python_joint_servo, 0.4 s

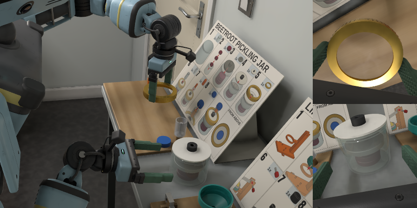R joints 36 9 -50 129 -50 -71 -132, 480 -60 55, 99 -2 -17, -2 -100 -1, 110. L joints 133 43 -105 93 -81 84 9, 554 250 84, 0 0 -100, -63 -78 0, 106. Torso joints 375. Base. Camera 228 -792 690, 25 82 -52, 97 -25 8
right.servo_j([0.623, 0.149, -0.878, 2.245, -0.869, -1.244, -2.309])
right.gripper.move(0.110)
left.servo_j([2.318, 0.751, -1.829, 1.622, -1.406, 1.465, 0.156])
left.gripper.move(0.106)
torso.move(0.375)
base.move(0.000, 0.000, 0.000)

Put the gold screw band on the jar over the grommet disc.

right.servo_j([0.705, 0.135, -0.823, 2.126, -0.797, -1.187, -2.284])
left.servo_j([2.375, 0.627, -1.829, 1.593, -1.339, 1.483, 0.926])
left.gripper.move(0.096)
torso.move(0.372)
